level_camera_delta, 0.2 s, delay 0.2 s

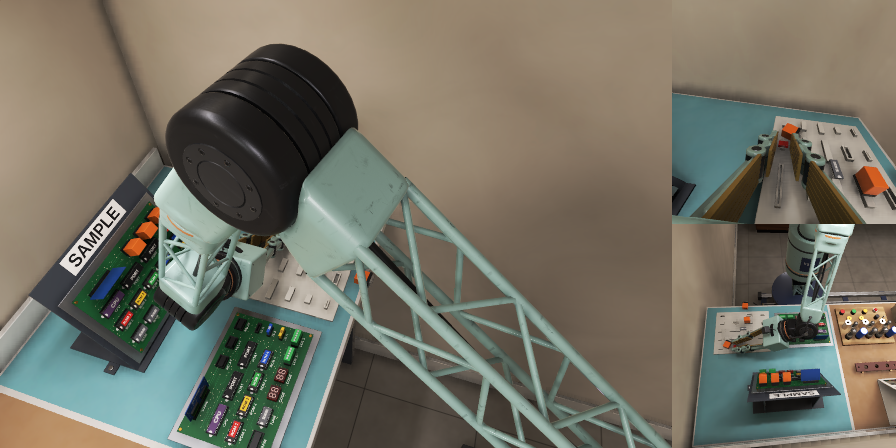R -155 869 682, 26 55 79, 95 0 -31, 25. Camera 907, -1 77 64, 100 1 0

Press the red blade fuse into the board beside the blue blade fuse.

R500505500500500500500
